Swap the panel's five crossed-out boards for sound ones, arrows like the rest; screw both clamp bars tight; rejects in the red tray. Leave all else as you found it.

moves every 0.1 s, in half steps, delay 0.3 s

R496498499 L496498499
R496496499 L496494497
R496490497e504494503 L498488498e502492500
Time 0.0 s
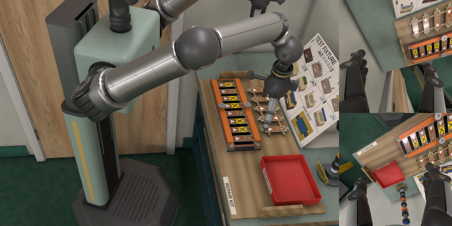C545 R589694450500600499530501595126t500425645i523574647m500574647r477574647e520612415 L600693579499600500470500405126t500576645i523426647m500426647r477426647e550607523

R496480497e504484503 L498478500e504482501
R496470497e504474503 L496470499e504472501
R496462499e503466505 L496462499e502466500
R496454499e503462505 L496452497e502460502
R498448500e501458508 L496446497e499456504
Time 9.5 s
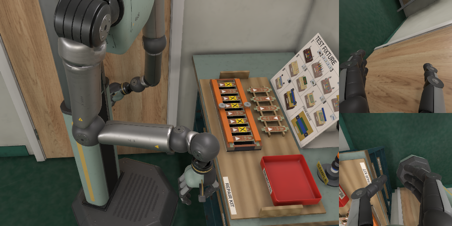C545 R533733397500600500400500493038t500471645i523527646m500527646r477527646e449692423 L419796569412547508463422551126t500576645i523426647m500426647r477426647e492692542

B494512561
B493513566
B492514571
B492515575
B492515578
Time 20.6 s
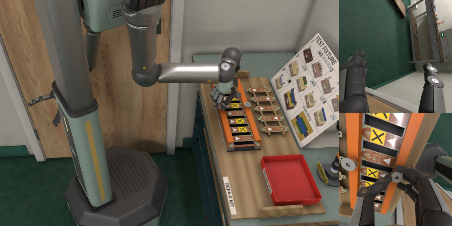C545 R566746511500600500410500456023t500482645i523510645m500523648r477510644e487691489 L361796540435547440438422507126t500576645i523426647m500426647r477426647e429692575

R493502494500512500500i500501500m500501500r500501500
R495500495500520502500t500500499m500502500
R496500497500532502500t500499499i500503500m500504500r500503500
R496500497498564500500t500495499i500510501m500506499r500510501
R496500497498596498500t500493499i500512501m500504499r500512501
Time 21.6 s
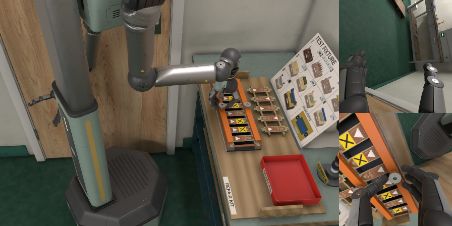C545 R565746511500600500412500547039t500472644i523523646m500528647r477523646e483692482 L361796540435547440438422507126t500576645i523426647m500426647r477426647e430692575

R498498500500610498500t500502500
R498498500500612498500
R498500500500612500500
R498500498500610500500
R500498498498610498500
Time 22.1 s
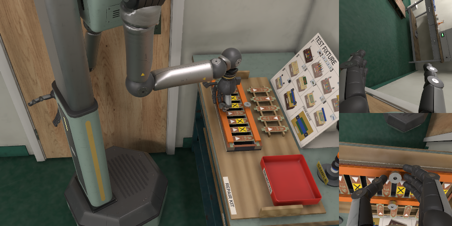C545 R565746511500600500498500600036t500473645i523525647m500526647r477525647e482692476 L361796540435547440438422507126t500576645i523426647m500426647r477426647e430692575

R500498498498610498500
R498500500500610498500
R498500500500612498500
R498498500500610500500
R498498500500610500500
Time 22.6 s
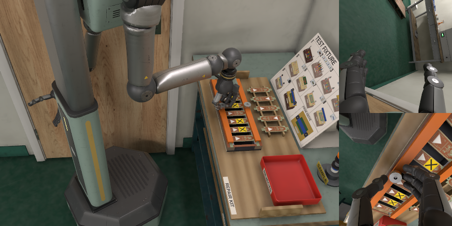C545 R565746511500600500586500551035t500473645i523525647m500526647r477525647e484692470 L361796540435547440438422507126t500576645i523426647m500426647r477426647e430692575

R498498498500610498500
R500498498500612498500
R500498500500610498500
R498500500500610500500
R496500497500610500500
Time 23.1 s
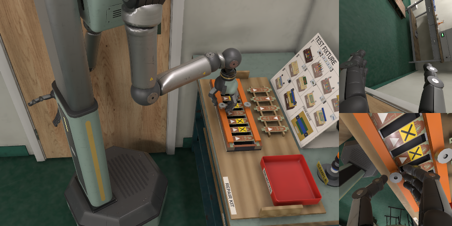C545 R565746511500600500587500450035t500473645i523525647m500526647r477525647e488692466 L361796540435547440438422507126t500576645i523426647m500426647r477426647e430692575

R498498498498610500500e536496485
R498498500498610500500
R498500500500610498500
R498500500500610498500
R498498500500610500500e524496493
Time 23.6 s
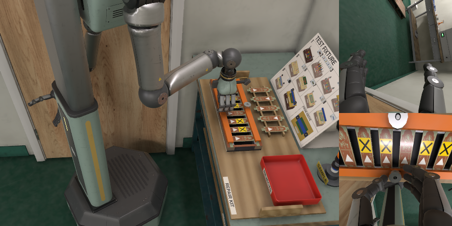C545 R565746510500600500499500400035t500473645i523525647m500526647r477525647e496691463 L361796540435547440438422507126t500576645i523426647m500426647r477426647e429692575

R498498500500610500500e513498497
R498498500500610500500e504500499
R498498500498612500500e504498499
R498498500498610500500
R498500500500602498500e509498498
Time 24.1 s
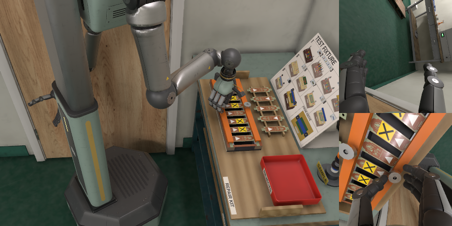C545 R565746511500600500412500452035t500473645i523525647m500526647r477525647e501690462 L361796540435547440438422507126t500576645i523426647m500426647r477426647e430692575

R500500500500564498500
R498498500500522500500
hold
hold
R500498498500498500500t500501500i500498500m500498500r500498500
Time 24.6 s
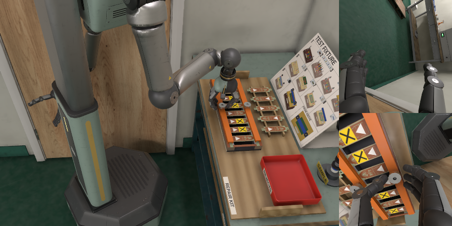C545 R565746511500600500402500520035t500473645i523525647m500526647r477525647e503690461 L361796540435547440438422507126t500576645i523426647m500426647r477426647e430692575

R505498497500496500500t500505500i500495500m500494500r500495500
R506498499500492500500t500508500m500491500r500491500
R504498499500490500500t500504500i500495500m500494500r500495500
R502498498500484500500t500504500i500495500m500499499r500495500
R502500500500470500500t500504500i500495500m500499499r500496500
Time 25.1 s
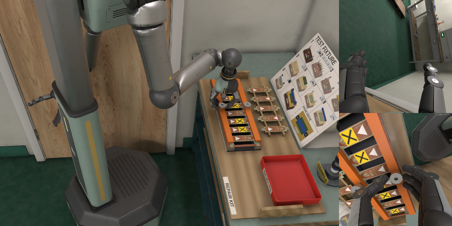C545 R566746510500600500401500517029t500476645i523522647m500524647r477521647e503690461 L361796540435547440438422507126t500576645i523426647m500426647r477426647e430692575

R500500500502434500500i500496500
R498500502502402500500t500503499i500499499m500494498r500499499
R497498504500388500500t500510496i500496498m500489497r500496498
R495498503500384500500t500517492i500492496m500486496r500492496
R496498501502384500500t500518492i500492497m500486496r500492497
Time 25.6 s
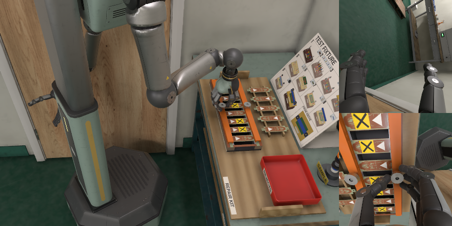C545 R566746511499600500405500468026t500481645i523516646m500525647r477515646e499691463 L361796540435547440438422507126t500576645i523426647m500426647r477426647e430692575

R494498501502384500500t500517492i500493498m500484496r500493498
R494498499500386500500
R493498496500384500500t500516493m500482495
R493498496502384500500
R495498495502384500500i500499500r500499500
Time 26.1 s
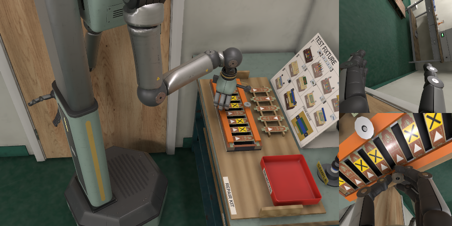C545 R565746512500600500485500401022t500484643i523507643m500524647r477506643e491692466 L361796540435547440438422507126t500576645i523426647m500426647r477426647e430692575

R495498495502384500500
R495498495500384500500
R497498493500384500500
R499498494502384502500t500514494i500501500
R499498494502386502500i500501501r500501501
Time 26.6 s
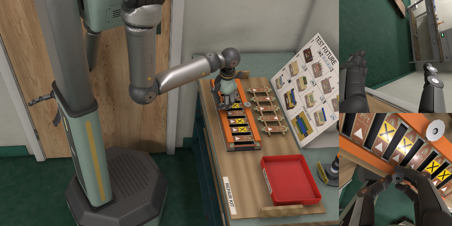C545 R564746511500600500582499443022t500485643i523506643m500524647r477505643e485692468 L361796540435547440438422507126t500576645i523426647m500426647r477426647e430692575

R501498494500386502500t500513495
R501498494500384502500i500501501m500483496
R501498496502384502500t500512495r500501500
R503498496502384502500i500501500m500484496
R503498496500384502500t500510496i500502500m500486496r500502500e505500534
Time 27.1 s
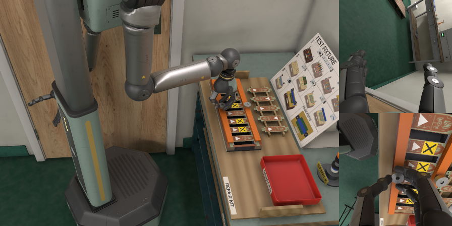C545 R564746510500600500588500547022t500484644i523507644m500524647r477506644e482692473 L361796540435547440438422507126t500576645i523426647m500426647r477426647e430692575

R502498498500384500500t500509497i500502501r500502501
R502498498500386502500m500485496
R502498500500386502500
R502500500500386500500t500510496
R502500500500382500500
